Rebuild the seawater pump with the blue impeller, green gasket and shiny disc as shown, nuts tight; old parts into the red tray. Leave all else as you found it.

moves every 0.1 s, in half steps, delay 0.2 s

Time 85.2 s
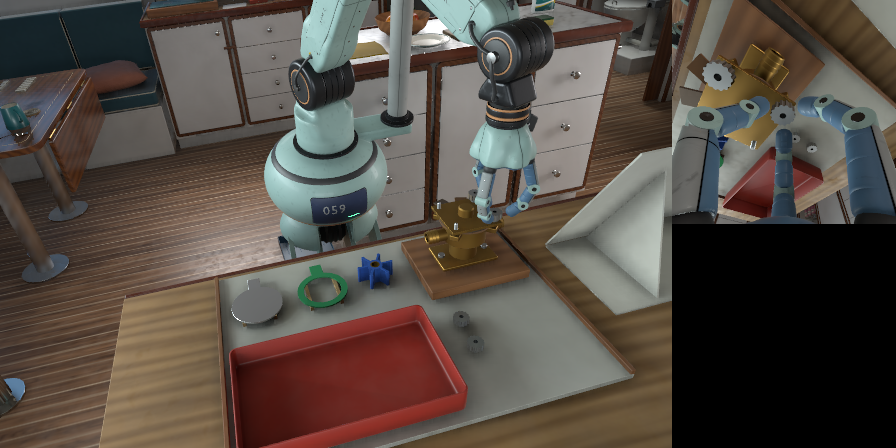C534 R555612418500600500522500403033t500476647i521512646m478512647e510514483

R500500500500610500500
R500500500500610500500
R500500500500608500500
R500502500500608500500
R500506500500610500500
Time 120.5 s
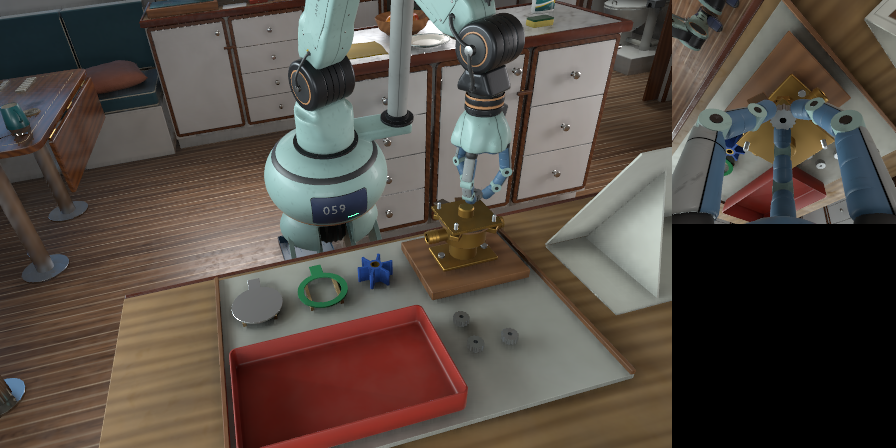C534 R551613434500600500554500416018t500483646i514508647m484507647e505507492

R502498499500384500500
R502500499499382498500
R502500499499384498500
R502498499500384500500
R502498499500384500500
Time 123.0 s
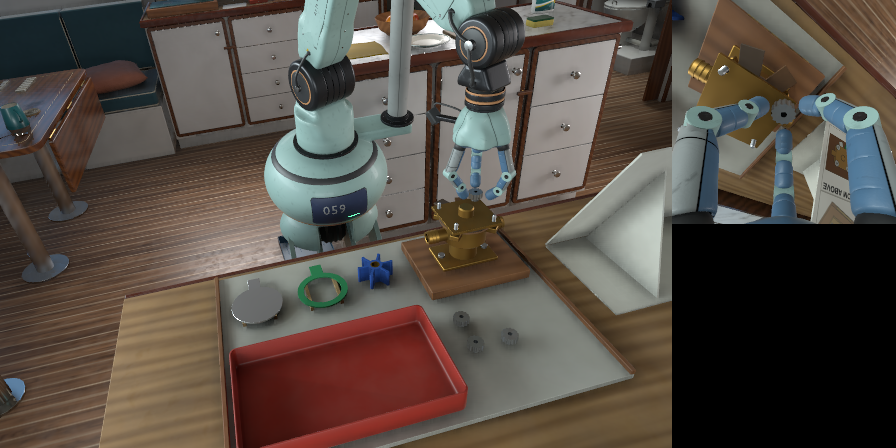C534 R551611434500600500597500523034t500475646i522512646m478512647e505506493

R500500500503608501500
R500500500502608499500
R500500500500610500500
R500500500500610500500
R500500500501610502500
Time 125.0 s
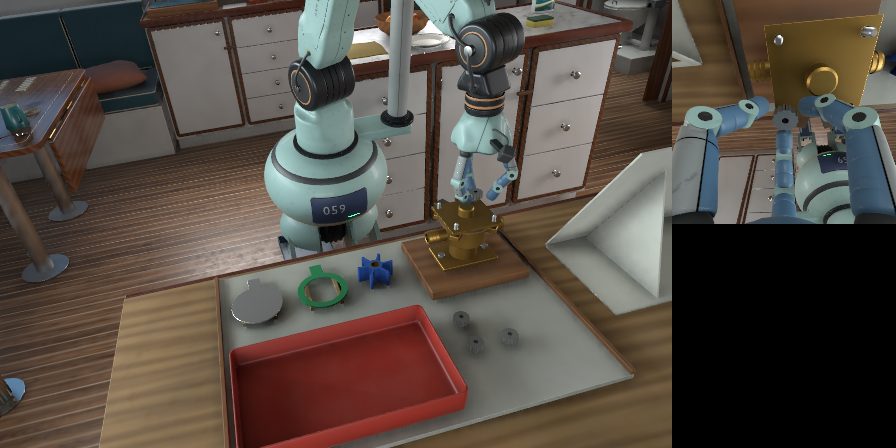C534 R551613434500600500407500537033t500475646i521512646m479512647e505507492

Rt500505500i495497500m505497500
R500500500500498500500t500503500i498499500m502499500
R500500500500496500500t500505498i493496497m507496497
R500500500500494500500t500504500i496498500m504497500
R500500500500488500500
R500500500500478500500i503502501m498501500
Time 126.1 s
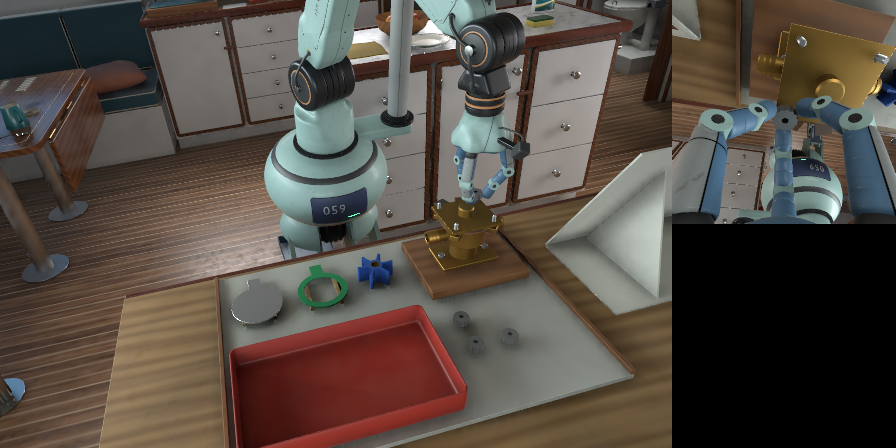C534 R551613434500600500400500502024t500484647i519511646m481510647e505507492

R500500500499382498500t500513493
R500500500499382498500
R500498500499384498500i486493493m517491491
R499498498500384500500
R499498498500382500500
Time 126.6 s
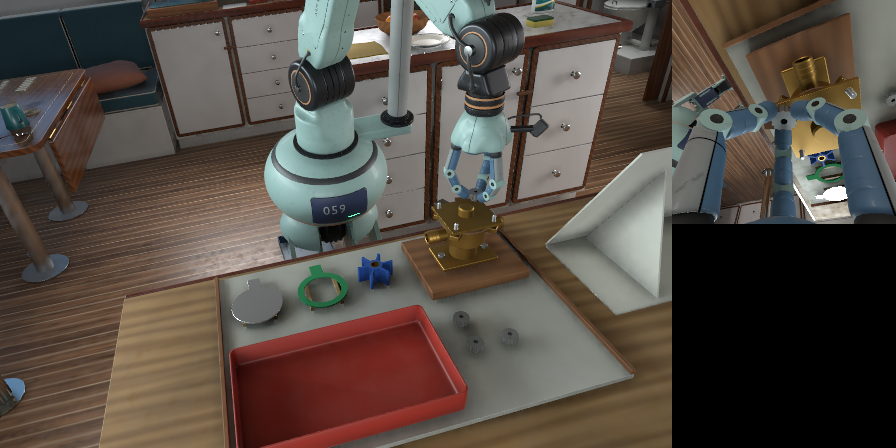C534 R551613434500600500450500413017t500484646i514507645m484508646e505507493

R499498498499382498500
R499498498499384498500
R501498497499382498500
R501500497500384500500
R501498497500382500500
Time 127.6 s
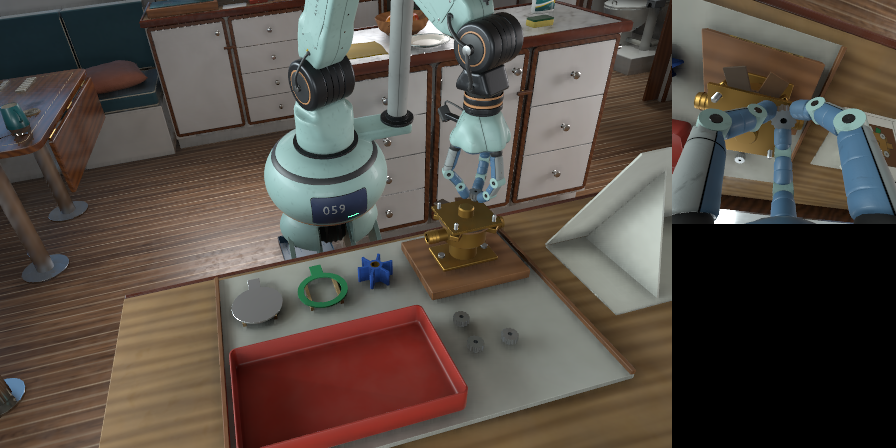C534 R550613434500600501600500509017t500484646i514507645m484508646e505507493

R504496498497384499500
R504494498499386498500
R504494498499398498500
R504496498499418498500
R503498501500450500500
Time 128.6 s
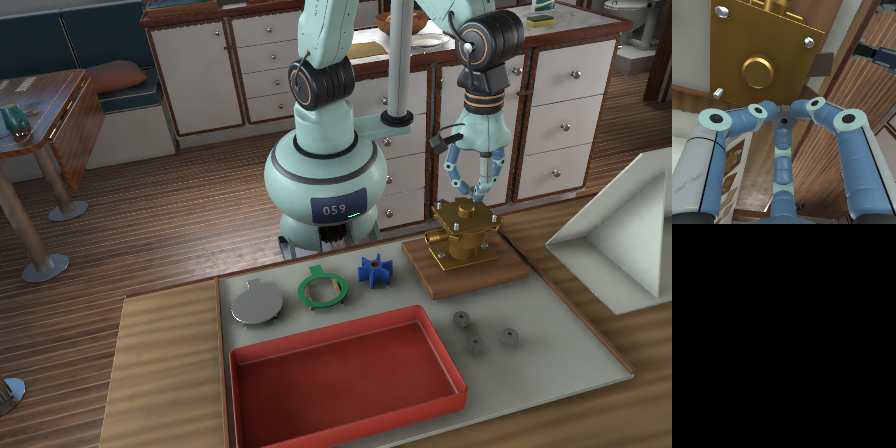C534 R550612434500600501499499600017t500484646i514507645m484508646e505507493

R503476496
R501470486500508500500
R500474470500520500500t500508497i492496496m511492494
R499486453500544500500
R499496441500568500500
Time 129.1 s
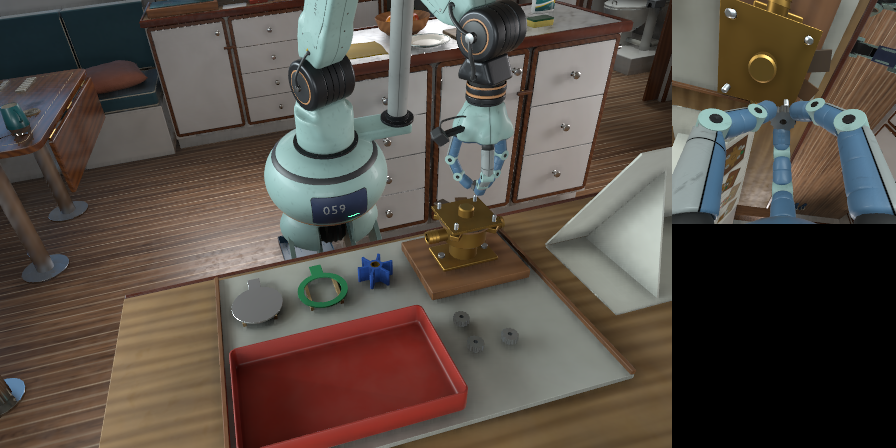C534 R551608433500600500501500600017t500484646i513507644m483507646e504506493

R498502439500588500500t500510496i492495496m512492494
R498502442500602500500t500511495i490494495m514492493
R496500447501608502500t500513494i489493494m516491491
R498500451501608502500t500513493i488492493m517490490
R499500453500608500500
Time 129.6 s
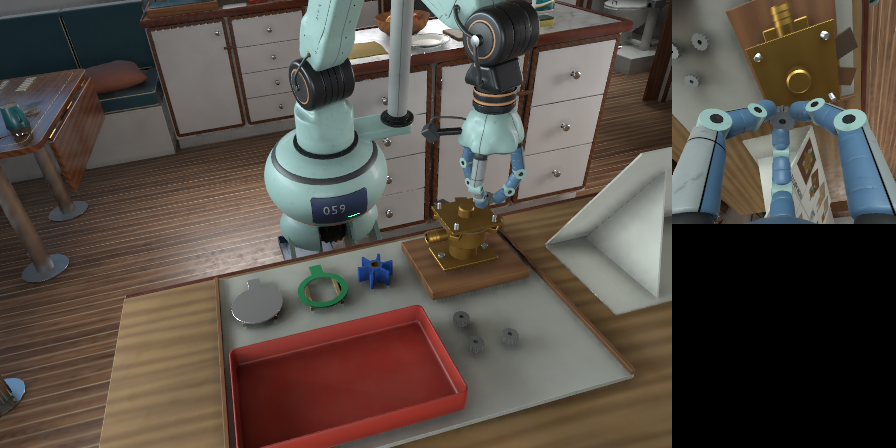C534 R550606418500600501563499578018t500483646i513507645m482506646e507511485

R499502453498610501500
R498502451501612502500
R498504451500610500500
R498510451500610500500
R500516454500610500500
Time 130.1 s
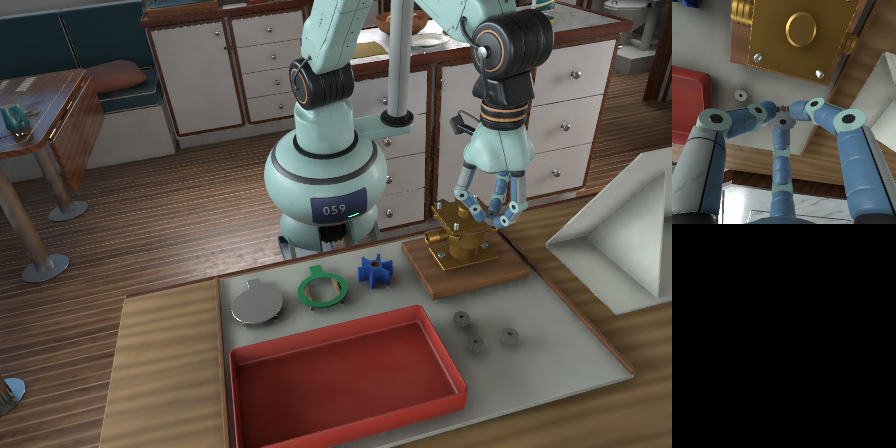C534 R550606405500600501599500486017t500484646i513507645m483507646e510518476

R498524460501610502500
R499532464500610500500
R499538473498610501500
R498544480498610501500
R500552488500608500500
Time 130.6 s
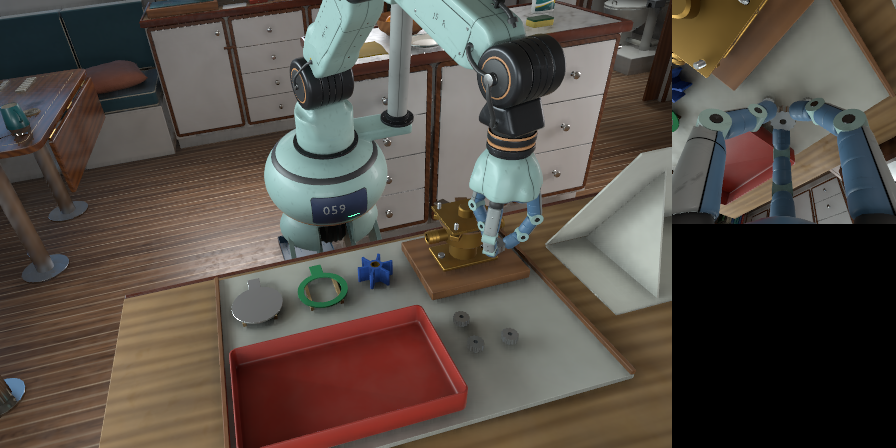C534 R549612393500600501539501408017t500484646i513507645m483507646e512527467

R502562495500606500500
R499570498500586500500
R498576501500564500500
R498572501500536500500
R500558500
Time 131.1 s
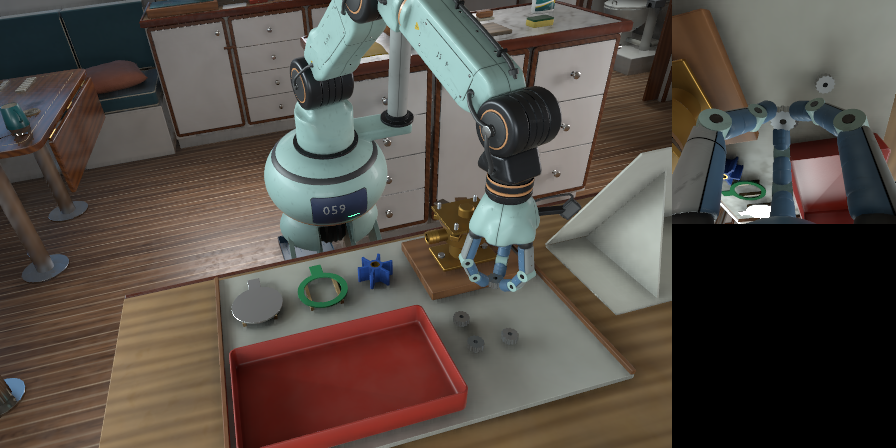C534 R549627390500600500448501415017t500484646i513507645m483507646e514533462

R501540502
R501526502t499510496i491493495m514490492
R500510500t499508496i494495496m512492493
Ri494495497
Rt499510495i492494495m513491492
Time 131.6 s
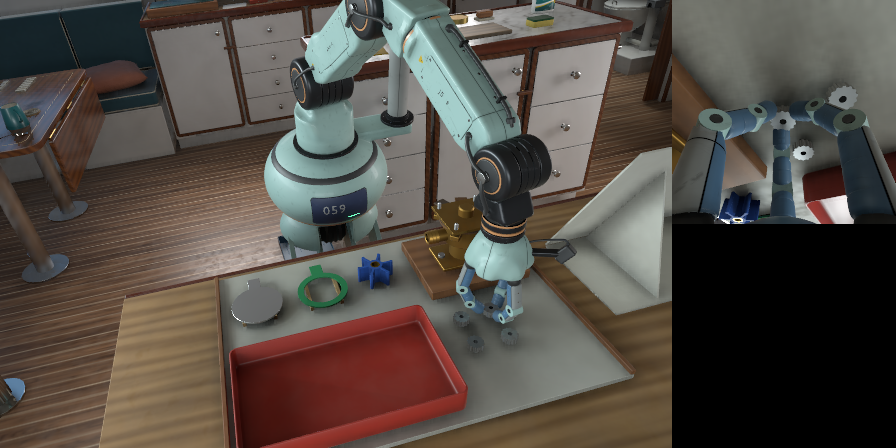C534 R549641390500600501435501424017t500484646i513507645m483507646e516538459

Rt499512495i489493494m515490492
Rt499509496i491495495m512492494
Rt500503499i497498499m504497499
Rt500499500i501501500m499501500
Rt500497500i503502500m497502500
R500500500t500495500i505503500m496502500
R500490500t500490500i509506501m493506500
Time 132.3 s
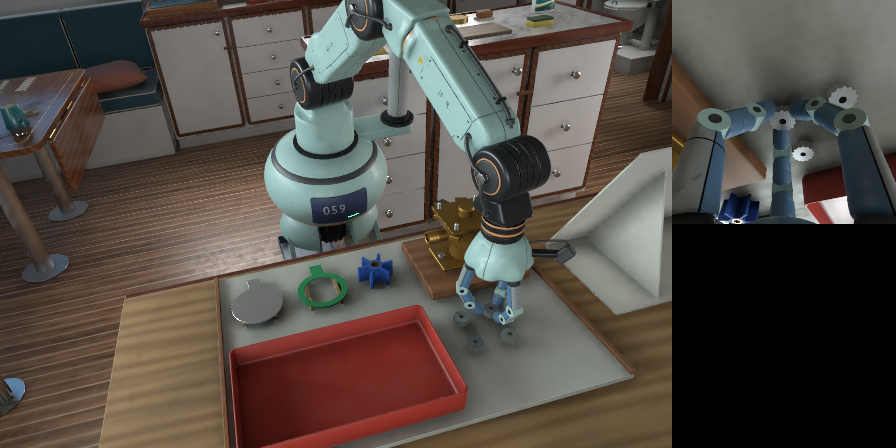C534 R549641390500600500435501424019t500482646i515507645m482507646e515538459

R500474500t500492500m495505500
R500452500
R500430500500494500500i502502501
R500418500500470500500m500501501
R500414500500442500500i500501501
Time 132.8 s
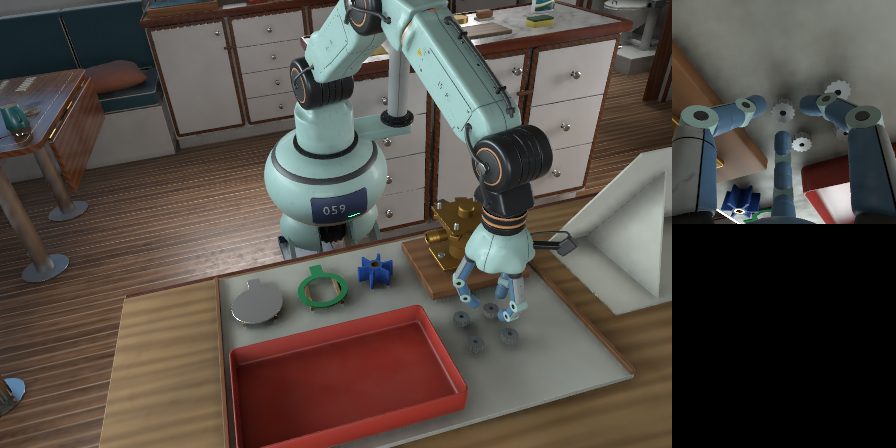C534 R549635390500600500435500424038t500472646i524512646m476513646e515536460

R500418504500420500500
R499428514500404500500
R495440532500398500500
R492452548500396500500
R491472562500398500500
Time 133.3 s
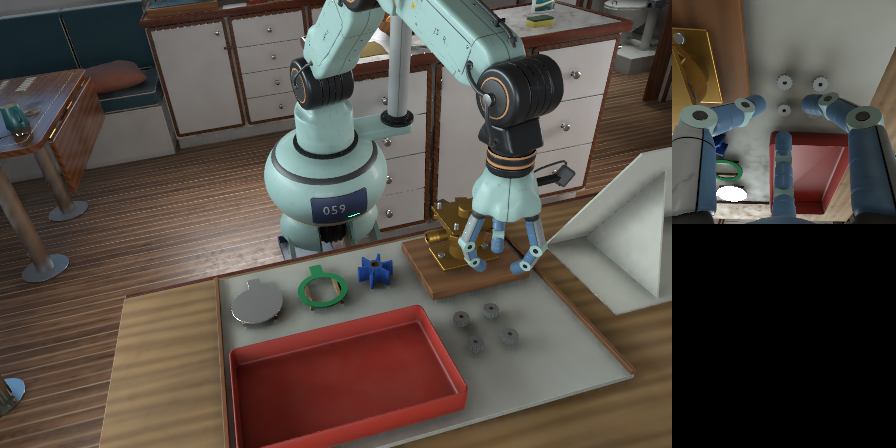C534 R549614392500600500486500401040t500472646i524514647m476514647e512528466

R490488569500398500500
R490496572500400500500
R490498572500406500500
R491500571500424500500
R492500564501446502500
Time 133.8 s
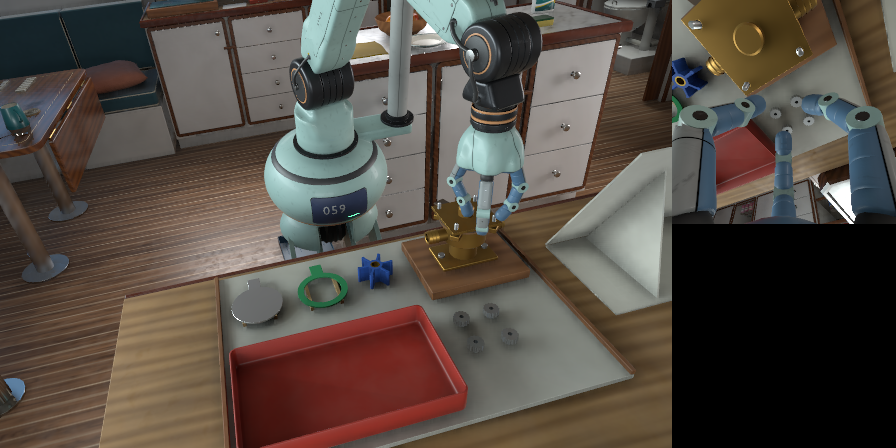C534 R546607408500600500573499432040t500472646i524514647m476514647e507515480

R492498548503470501500
R495500532503488501500
R497500515
hold
R500500500
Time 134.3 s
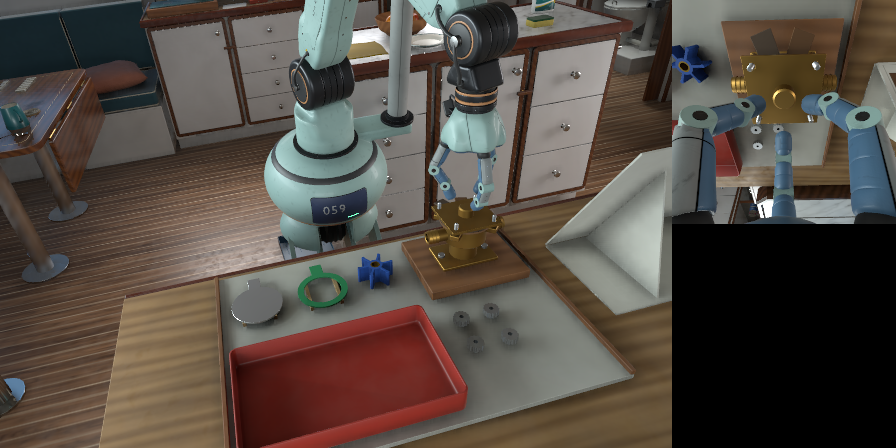C534 R544607423500600500595500470040t500472646i524514647m476514647e503508490

R500500500500500500500
R500502500
R500510500
R500520500
R500530500
R498534501
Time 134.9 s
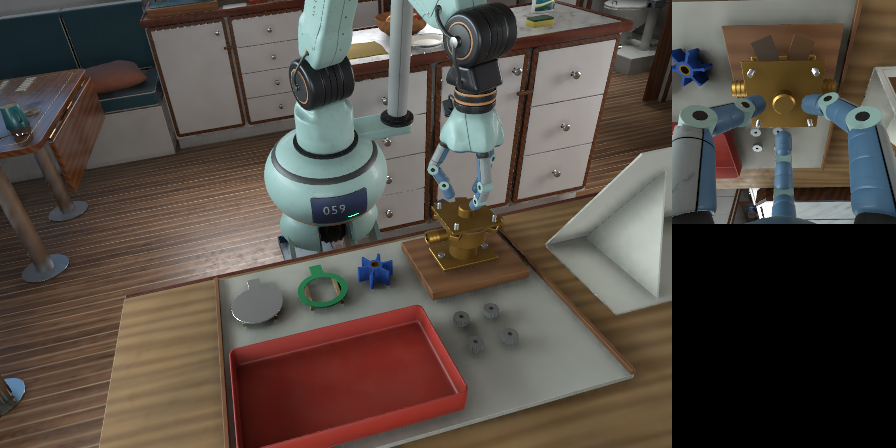C534 R544608424500600500596500470040t500472646i524514647m476514647e503508490

R497526499
R500516500
R500508500
Rm500501500
R500506500500500500500
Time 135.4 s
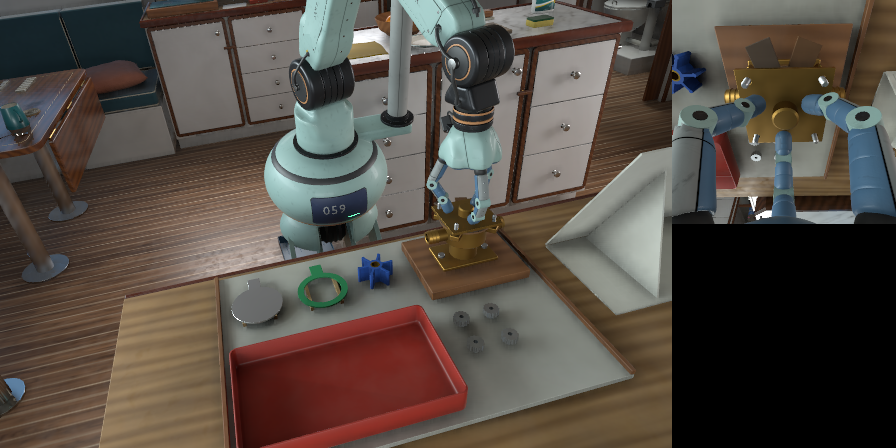C534 R544614424500600500595500470039t500472646i524514647m476513647e505509487

hold
Rm500502500
Rt500505500i495497500m505498500
Rt500511500i490494500m510495500
Rt500511500i490494500
Rt500511500i490495500m509495500
Rt500507496i489494494m510494494
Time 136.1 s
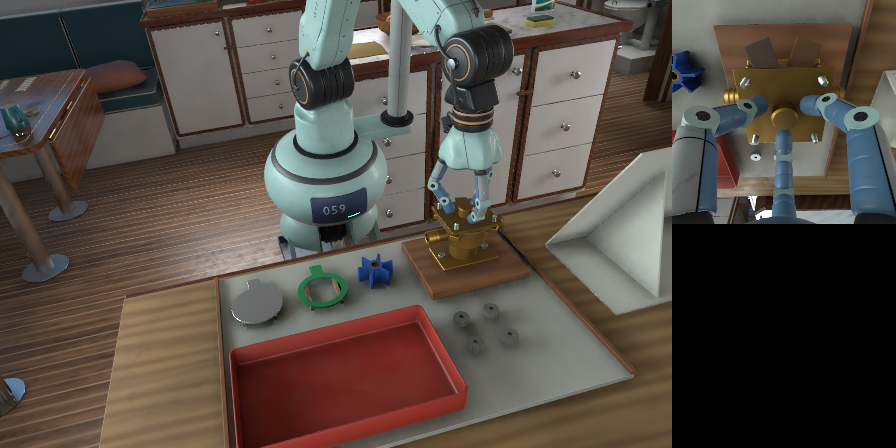C534 R544614424500600500595500470032t500476646i521512647m479512646e505509487

Rt500516490i477487484m521488485
R500506500t500523484i469482475m530483476
Rt500522487i471483478m529484479
Rm528485480
R500492500
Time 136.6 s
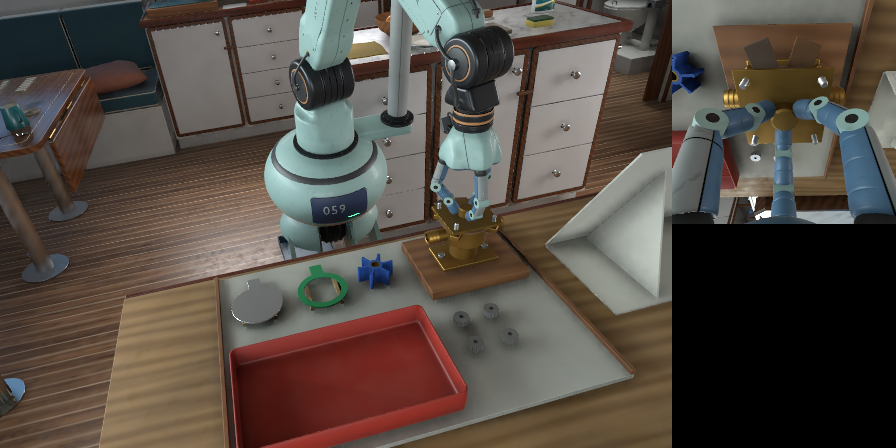C534 R544615424500600500595500470019t500483645i516509645m485508645e505509487

R500482500
R500472500
R501466497
R507462487
R517466472
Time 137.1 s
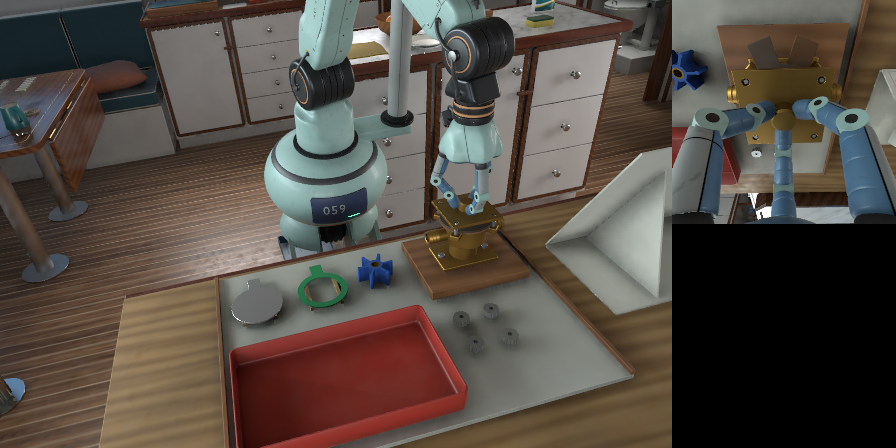C534 R544611424500600500595500470019t500483645i516509645m485508645e504508489

R533482448
R547494424
R555500410
R556502407
R552514412
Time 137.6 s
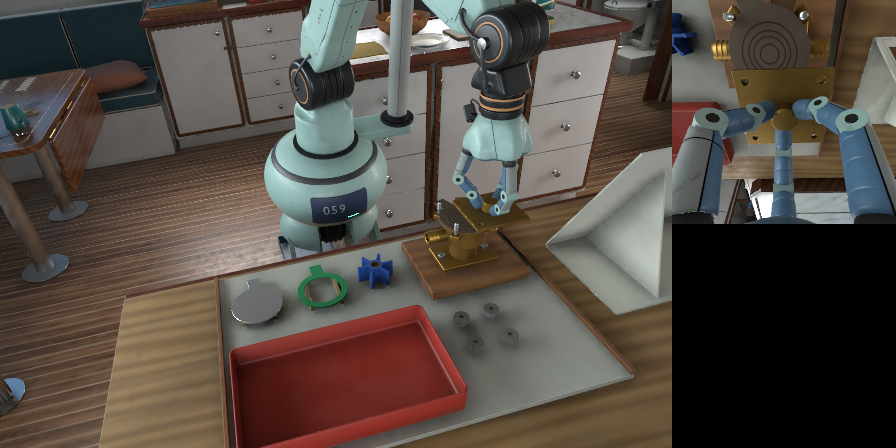C534 R552606410500600500595500470019t500483645i516509645m485508645e508514482

R546532422
R535564439
R525588459
R517602472
R512602480
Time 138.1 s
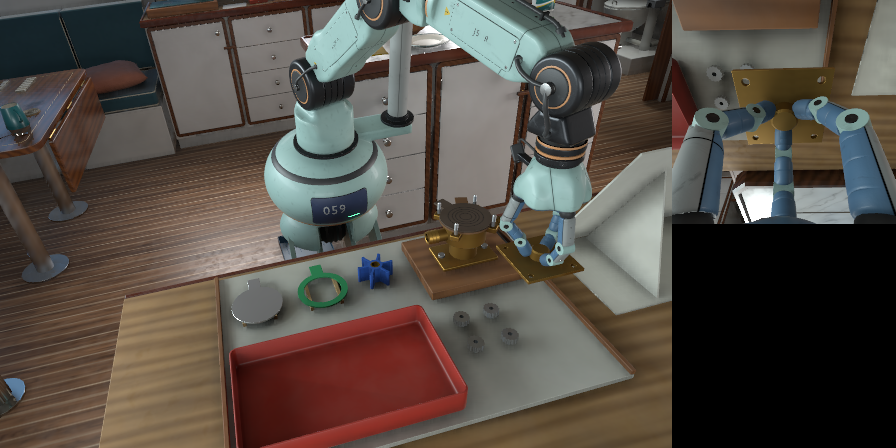C534 R564616390500600501595501470019t500483645i516509645m485508645e520535463

R507586487
R503564496
R500540500
R500522500
R500510500
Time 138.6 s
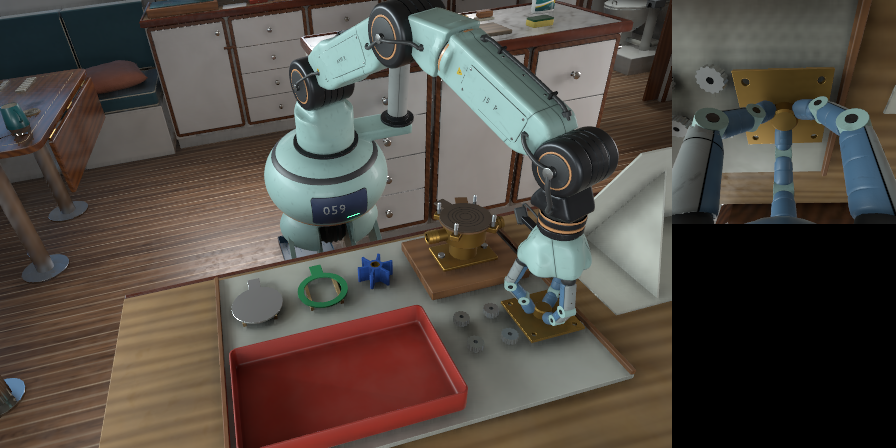C534 R567639386500600500595500470019t500483645i516509645m485508645e524549457

Rm529486480
hold
hold
R499502503t500511494i484491491m516492491
Rt500499500i499500500m500499500
Rt500498500i502501500m498501500
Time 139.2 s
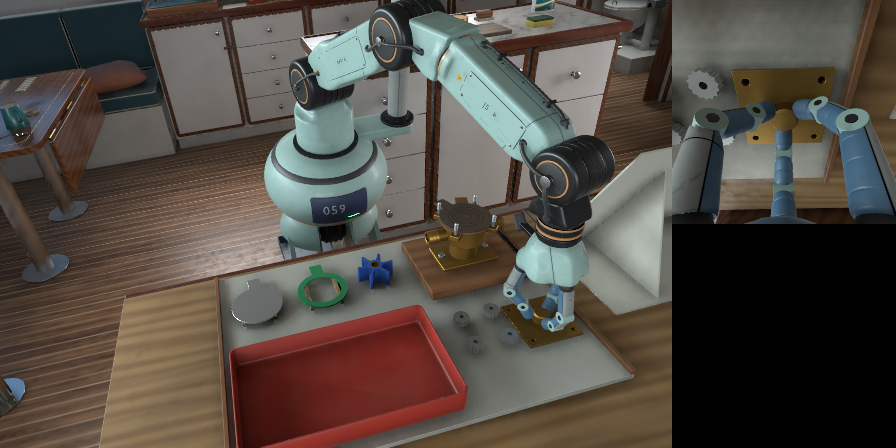C534 R567641386500600500595500470019t500483645i516509645m485508645e525550456

R500502500t500496500i503502500m497502500
R500496500t500489500i510506500m491506500
R500486500t500473500i523513500m477514500
R500468500t500466501i531518500m469519500
R499452503t500472501i526515501m473516501
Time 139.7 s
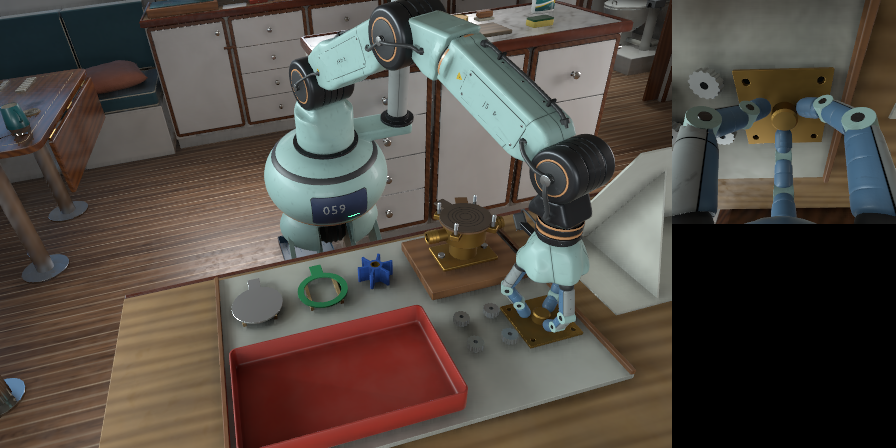C534 R567640386500600500595500470034t500474645i522512646m479512645e525550456

R497438506m484509500
R494428510
R490422515t500498500m498501500
R487422521
R481428529
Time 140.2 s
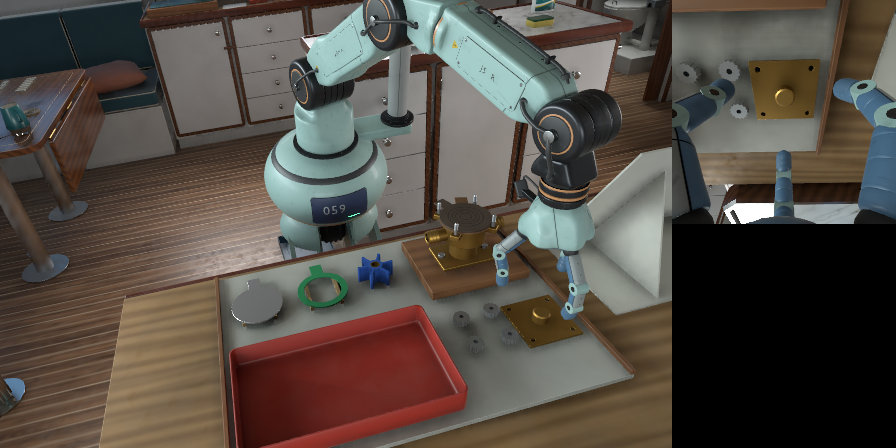C534 R566624387500600500595500470101t500442647i551529647m449529646e523543459

R476438539
R467454552
R461472562
R460486568
R460494568
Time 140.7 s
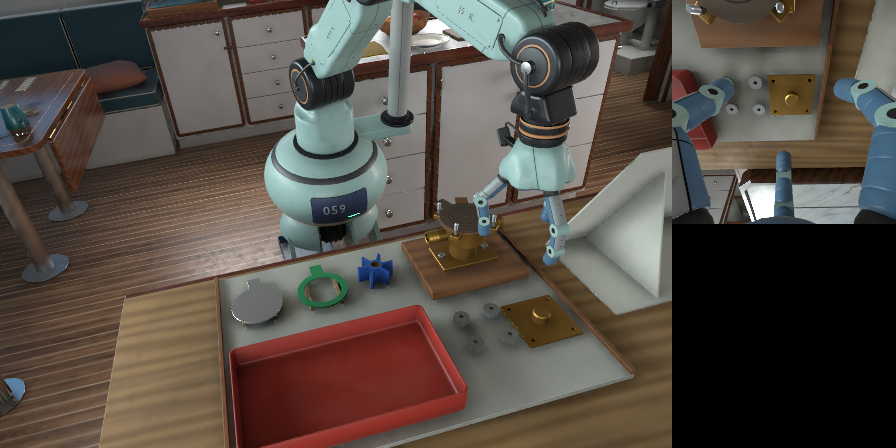C534 R559608398500600499595499470102t500441647i551529647m448530647e517527469

R458498569
R459500566
R463502557
R471504546
R481506529
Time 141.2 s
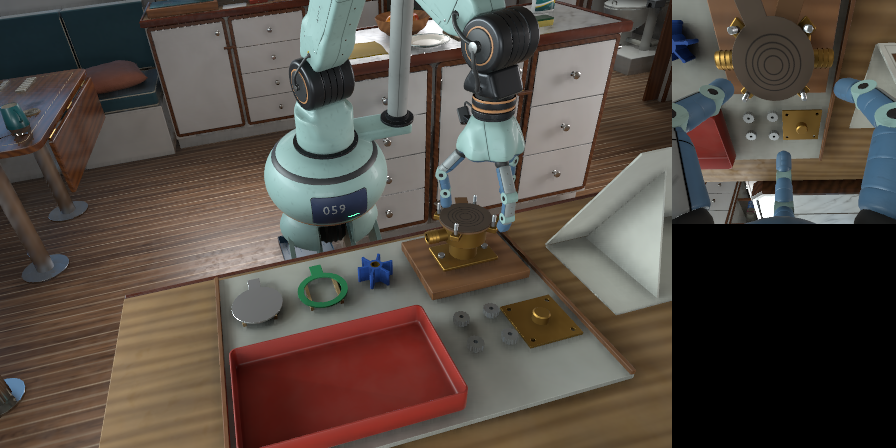C534 R548607417501600499595499470102t500441647i551529647m448530647e507512484

R491506516
R497506506
R499502503
hold
hold
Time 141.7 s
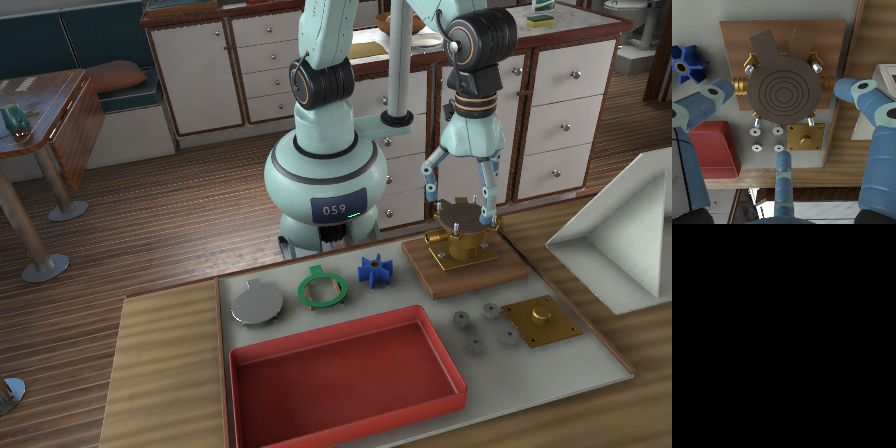C534 R544609423500600500595500470102t500441646i551529647m448530647e504508489

R500512500500498500500
R500528500
R500540500
R500546500
R499536498
R500522500
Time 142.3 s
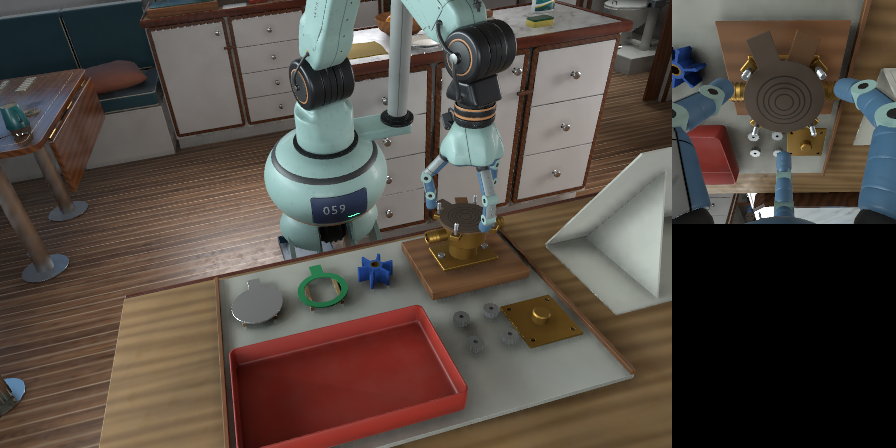C534 R544614423500600500596500471102t500441646i551529647m448530647e505509487

R500510500
hold
hold
hold
R500498500t500513500i490494500m511494500
hold
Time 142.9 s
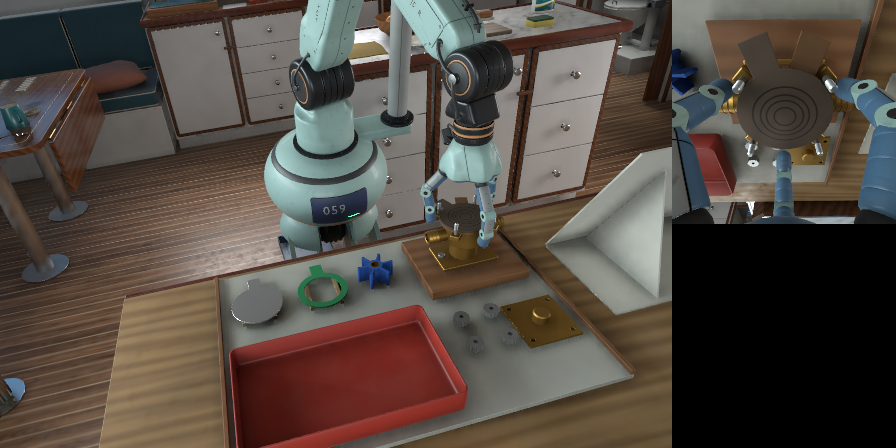C534 R544619423500600500596500471102t500441646i551529647m448530647e506511485

R500498500i490494500m510494500
Rt500494500i500499500m501499500
Rt500498500i495496500m502499500
Rt500501499i493495499m504498499
hold
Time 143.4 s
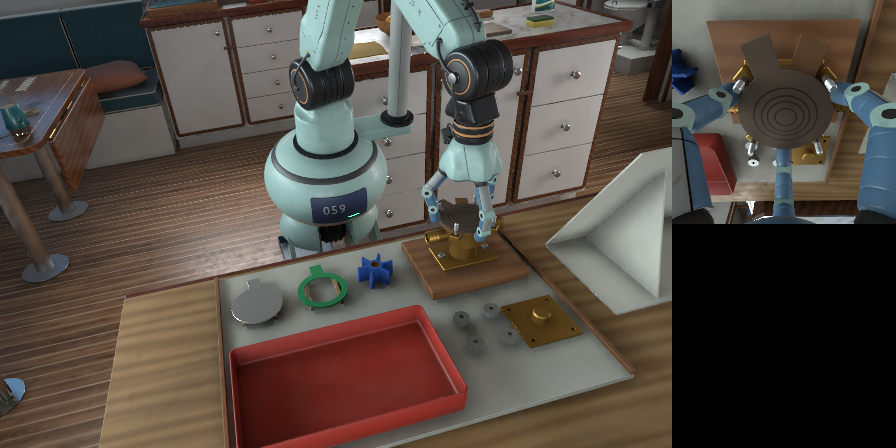C534 R544619423500600500596500471086t500447647i546527647m458524647e506511485

Rt500506500i490495499m507496499
hold
hold
R500490500i491494499
R500482500
R500476500
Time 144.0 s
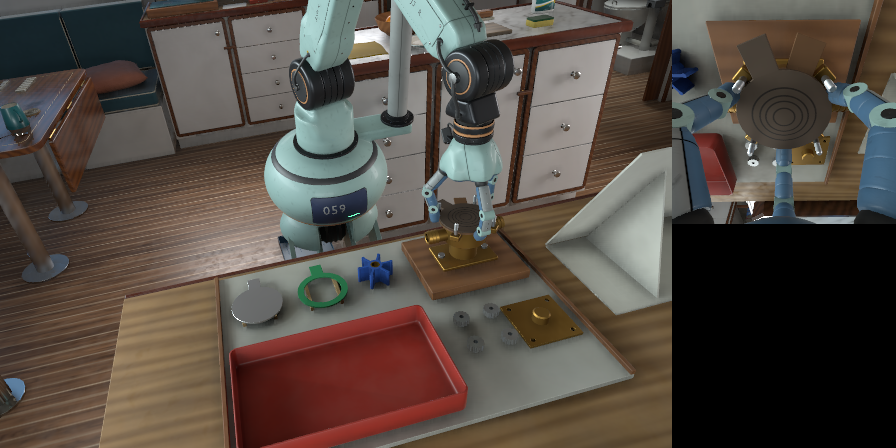C534 R544619423500600500596500471083t500448647i544526647m460523646e506511485

R499470498
R499460498
R495454496
R487462484500502500500
R475476468500508500500
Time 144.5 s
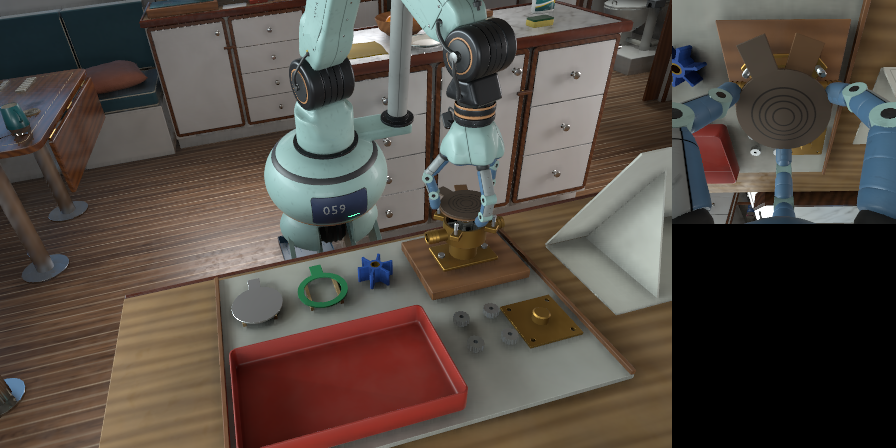C534 R544611423500600500596500471083t500448647i544525647m460523646e504509488

R461488446501520502500
R451496431501534502500
R443500422500552500500
R438500418500564500500
R437500416500572500500
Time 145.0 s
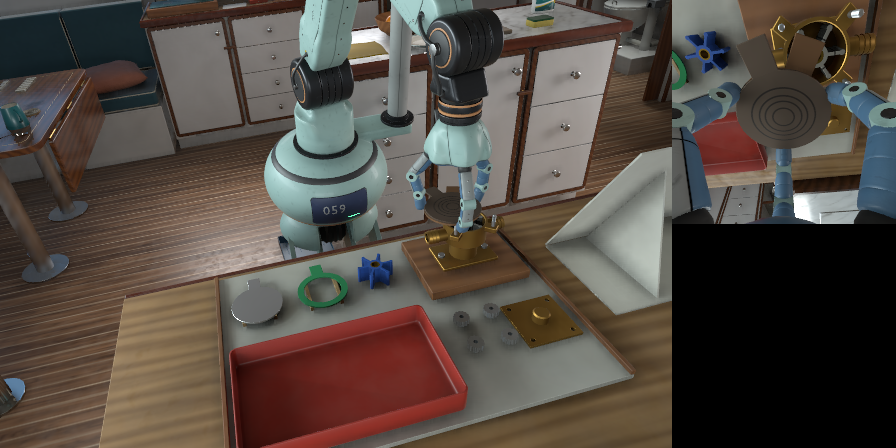C534 R535606410500600500588500453083t500448647i544525647m460523646e502511484

R437500416498574501500
R438502418498574501500
R439504419498572501500
R440516421498572501500
R441530423500572500500
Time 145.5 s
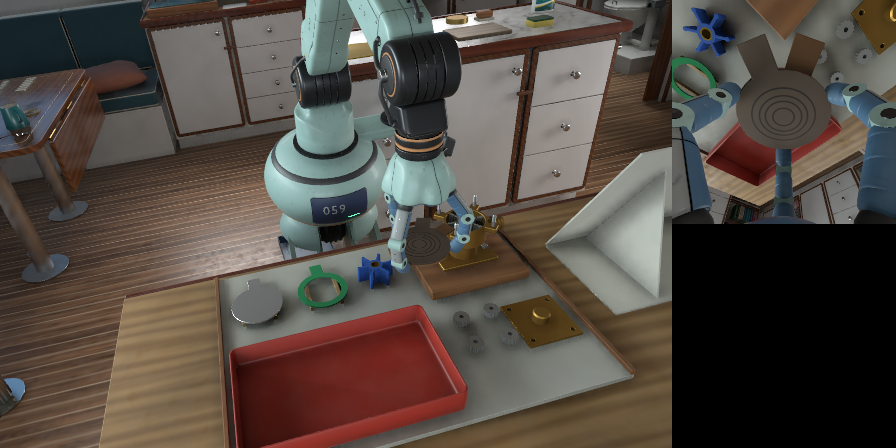C534 R518606387500600500539500408083t500448647i544525647m460523646e499520470

R448548431500566500500
R454562438498558501500
R464566451498542501500
R473562464498526501500
R488546482498512501500
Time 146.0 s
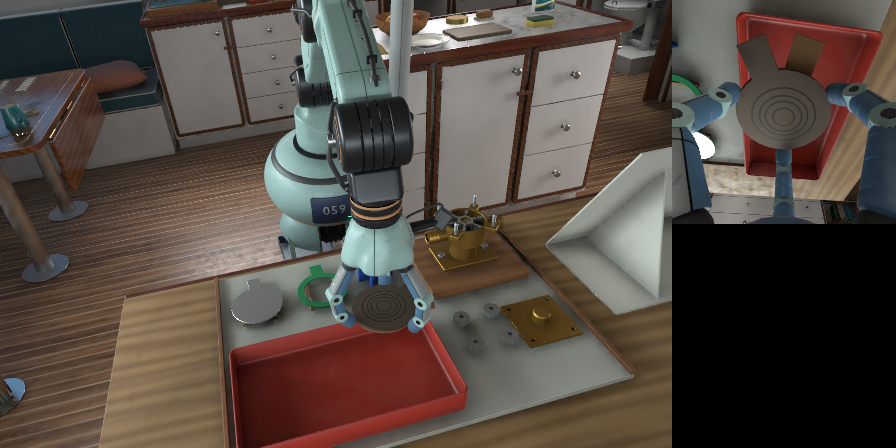C534 R503618368500600501479501402083t500448647i544525647m460523646e494537454

R497530495
R500516500
hold
hold
hold
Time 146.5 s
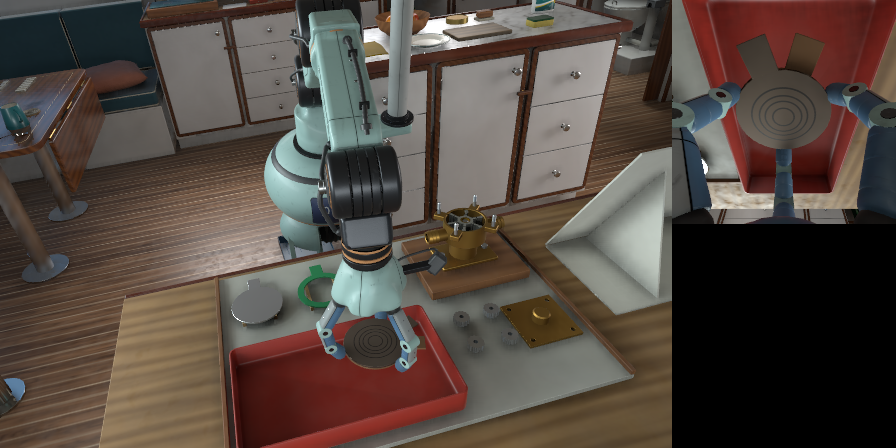C534 R501627365500600500471500404083t500448647i544525647m460523646e493545449

R501506502
R499516503
R498532501
R500542500
R500544500
R500536500499500498500
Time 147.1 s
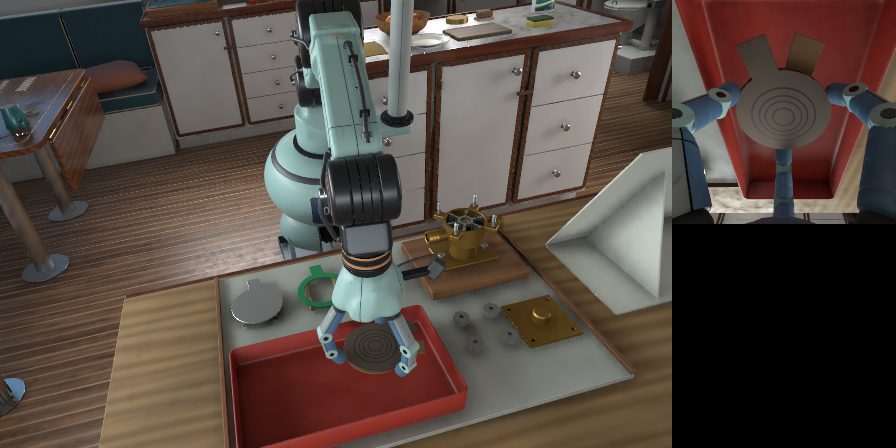C534 R501631365500600500471500404083t500448647i544525647m460523646e493546448

R498526501
R500516500
hold
hold
hold
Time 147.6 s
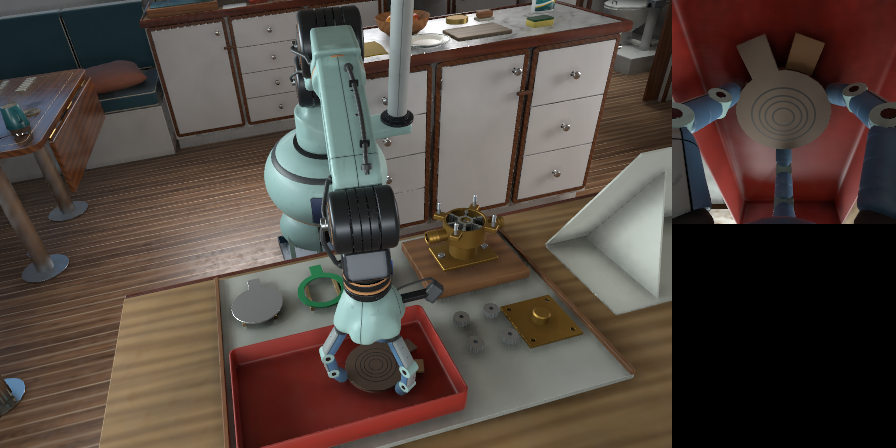C534 R501640365500600500471500404083t500448647i544525647m460523646e493549446

R498500501t500504500i494496500m505498500
Rt500501500i498499500m502499500
R500500500t500499500i501501500m499501500
Rt500497500i503502500m497502500
Rt500496500i504502500m496502500
hold
R500494500t500499500i502501500m494503500
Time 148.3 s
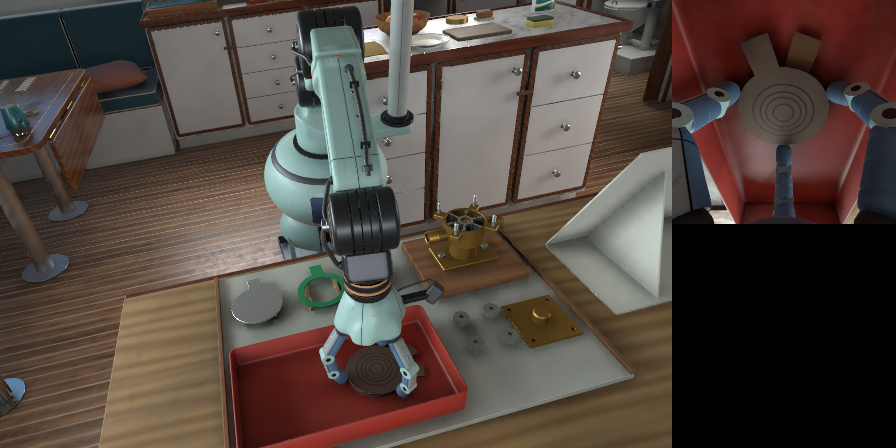C534 R501640365500600500471500404087t500446647i546526647m459524646e493549446

R500484500t500501500m495503500
R500470500
R500462500
R500466500
R500478500
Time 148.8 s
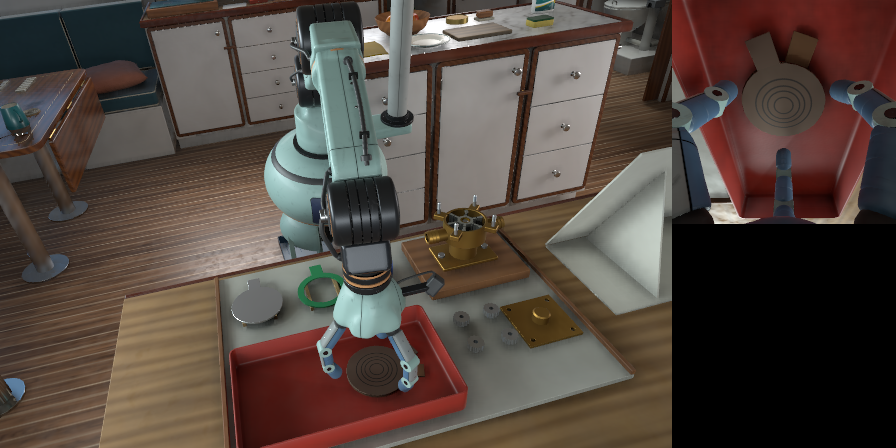C534 R501636365500600500471500404094t500445647i548527647m452527646e493548447

R500490500
hold
hold
R500490500t500506500i495498500m506497501
R501480502t500512500i490495500m511494501
R505464509500494500500i490495500m511494500
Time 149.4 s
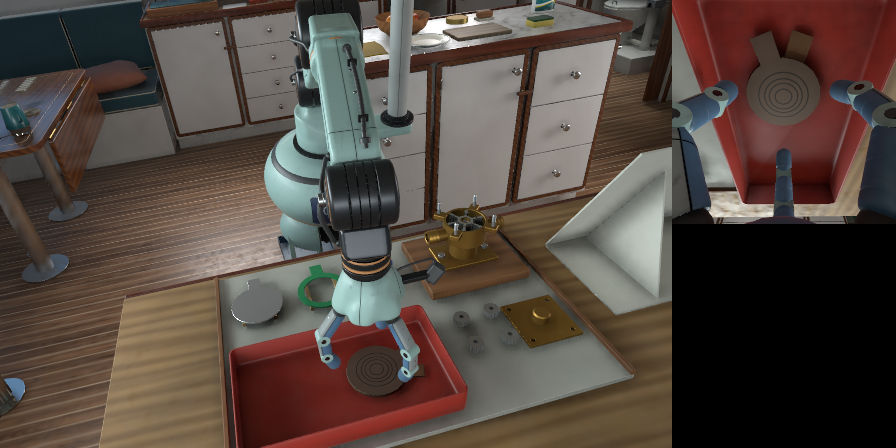C534 R501632365500600500471500404094t500445647i548527647m452527646e493546448

R511450517500488500500t500511500i490494500m510494500
R521438530500478500500t500512500i490494500m511494500
R529432541500466500500t500512500i490494500m511494500
R536434549501452502500t500513500i489494500m511494500
R542442555501442502500t500513500i489494500m511494500
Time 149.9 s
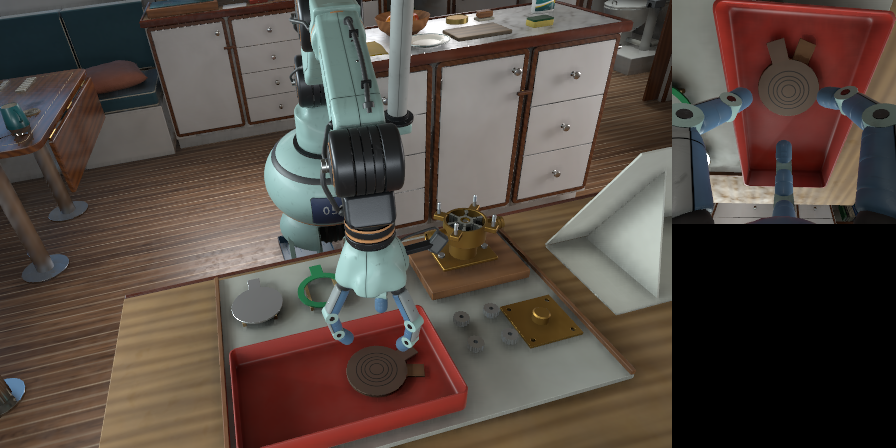C534 R502623368500600499478499403068t500458647i537522647m464521647e494538453

R546458562502438499500t500506500i489494500m506496500
R548472567502438499500t500506500i495497500m505497500
R553484571500438500500i495497500m504498500
R554494573500438500500t500505498i496498498m505497498
R552498574500438500500t500502499i499499499m501499499
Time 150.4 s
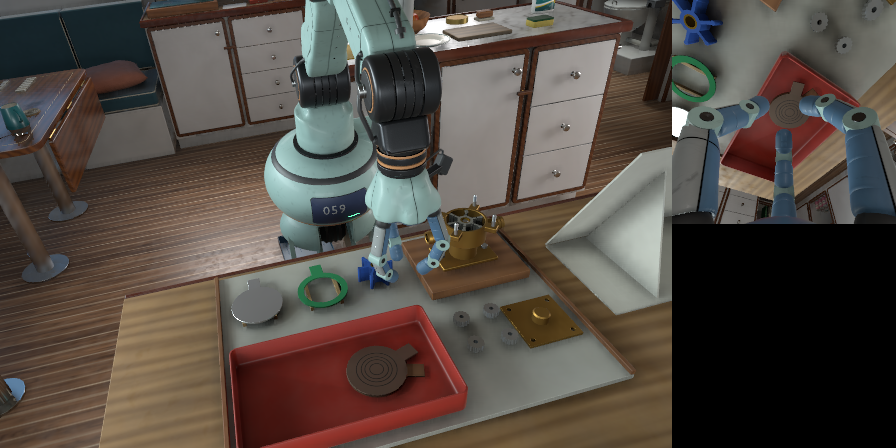C534 R515607384500600499533499405033t500476647i521512647m479512647e498523466

R552500574503438501500i499499500m501500500
R554500573503438501500t500499501
R554500573502440499500
R552500574500448500500
R551500572500458500500
